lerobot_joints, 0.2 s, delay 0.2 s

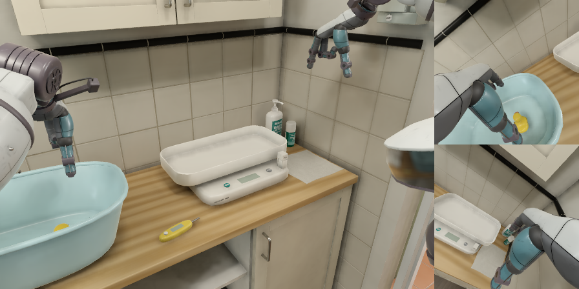R joints 19 127 34 98 110 -65 29, 717 -394 420, 0 0 -100, 100 0 0, 85, tips 21 -14 152, 21 129 153, 9 54 93. L joints 136 60 -76 96 76 -83 36, 810 355 294, 0 0 -100, -100 1 0, 86, tips 21 14 152, 22 -130 153, 8 -54 93. Torso joints 324. Camera 82 358 625, 78 -44 -44, -50 -86 -3
{"right_j1.pos": 18.6, "right_j2.pos": 126.5, "right_j3.pos": 34.4, "right_j4.pos": 97.9, "right_j5.pos": 109.8, "right_j6.pos": -64.9, "right_j7.pos": 29.4, "right_grip.pos": 72, "right_thumb_x.pos": 21.4, "right_thumb_y.pos": -13.9, "right_thumb_z.pos": 151.8, "right_index_x.pos": 21.5, "right_index_y.pos": 129.5, "right_index_z.pos": 152.5, "right_middle_x.pos": 8.5, "right_middle_y.pos": 54.4, "right_middle_z.pos": 93.2, "left_j1.pos": 135.5, "left_j2.pos": 59.5, "left_j3.pos": -76.3, "left_j4.pos": 96.3, "left_j5.pos": 76.5, "left_j6.pos": -82.6, "left_j7.pos": 35.7, "left_grip.pos": 72, "left_thumb_x.pos": 21.1, "left_thumb_y.pos": 14.1, "left_thumb_z.pos": 151.5, "left_index_x.pos": 21.7, "left_index_y.pos": -129.5, "left_index_z.pos": 152.6, "left_middle_x.pos": 8.4, "left_middle_y.pos": -54.4, "left_middle_z.pos": 92.9, "t1.pos": 323.7}

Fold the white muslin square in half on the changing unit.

{"right_j1.pos": 19.4, "right_j2.pos": 127.5, "right_j3.pos": 31.8, "right_j4.pos": 99.7, "right_j5.pos": 106.5, "right_j6.pos": -64.4, "right_j7.pos": 37.2, "right_grip.pos": 56, "right_thumb_x.pos": 21.5, "right_thumb_y.pos": -3.1, "right_thumb_z.pos": 153.2, "right_index_x.pos": 21.5, "right_index_y.pos": 111.1, "right_index_z.pos": 154.3, "right_middle_x.pos": 8.6, "right_middle_y.pos": 54.4, "right_middle_z.pos": 93.0, "left_j1.pos": 135.4, "left_j2.pos": 58.2, "left_j3.pos": -76.5, "left_j4.pos": 98.4, "left_j5.pos": 77.9, "left_j6.pos": -81.7, "left_j7.pos": 36.2, "left_grip.pos": 51, "left_thumb_x.pos": 21.1, "left_thumb_y.pos": -3.7, "left_thumb_z.pos": 153.1, "left_index_x.pos": 20.9, "left_index_y.pos": -111.2, "left_index_z.pos": 154.4, "left_middle_x.pos": 8.9, "left_middle_y.pos": -54.3, "left_middle_z.pos": 92.8, "t1.pos": 324.8}
